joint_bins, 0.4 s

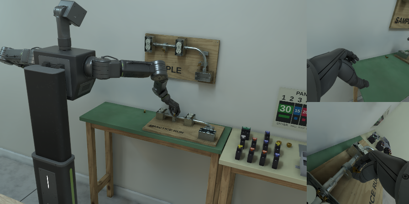R joints 86 46 -127 75 57 -68 130, 551 -436 950, 4 -4 -100, 17 -98 4, 11, tips 12 29 104, 21 50 106, 6 53 106, -8 36 47, -17 34 44. L joints 65 84 -99 123 11 -2 111, 432 218 1068, 7 -71 -70, -99 3 -14, 64, tips 13 -1 104, 18 -78 105, 3 -77 105, -11 -78 102, -23 -79 90. Torso joints 882. Base. Camera -1105 -1004 1717, 85 37 -36, 41 -91 3

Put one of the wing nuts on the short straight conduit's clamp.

128 128 128 128 128 128 128 68 128 124 128 127 133 127 128 130 128 128 126 134 128 127 131 128 128 128 128 128 128 128 203 128 128 128 128 128 128 128 128 128 128 128 128 128 128 128 128 128 128 128
